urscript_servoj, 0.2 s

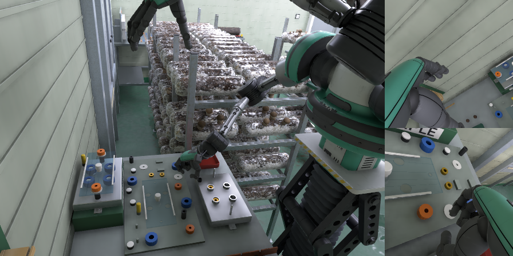R joints 21 49 -57 108 8 -83 100, 404 -257 52, -1 1 -100, 72 -70 -1, 15, tips 17 26 107, 17 68 108, 7 43 74, -10 40 65, -21 39 59. L joints 118 5 -82 61 -101 93 -125, 533 -51 604, 0 0 -100, -100 0 0, 96, tips 15 12 123, 21 -106 124, 4 -106 125, -13 -107 122, -28 -104 102. Torso joints 448. Base. Camera 604 525 720, -22 -85 -48, -97 22 6
servoj([0.3702, 0.8618, -1.0009, 1.8790, 0.1359, -1.4548, 1.7524]) # right
rq_move(216) # right
set_thumb([0.017, 0.026, 0.107]) # right
set_index([0.017, 0.068, 0.108]) # right
set_middle([0.007, 0.043, 0.074]) # right
set_ring([-0.010, 0.040, 0.065]) # right
set_little([-0.021, 0.039, 0.059]) # right
servoj([2.0678, 0.0884, -1.4251, 1.0720, -1.7640, 1.6168, -2.1739]) # left
rq_move(0) # left
set_thumb([0.015, 0.012, 0.123]) # left
set_index([0.021, -0.106, 0.124]) # left
set_middle([0.004, -0.106, 0.125]) # left
set_ring([-0.013, -0.107, 0.122]) # left
set_little([-0.028, -0.104, 0.102]) # left
set_torso([0.448])
set_base([0.000, 0.000, 0.0000])

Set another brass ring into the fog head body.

servoj([0.4455, 0.8814, -1.0036, 1.7284, 0.1997, -1.2782, 1.6361]) # right
rq_move(215) # right
set_ring([-0.010, 0.040, 0.066]) # right
servoj([2.0670, 0.0890, -1.4255, 1.0732, -1.7641, 1.6164, -2.1732]) # left
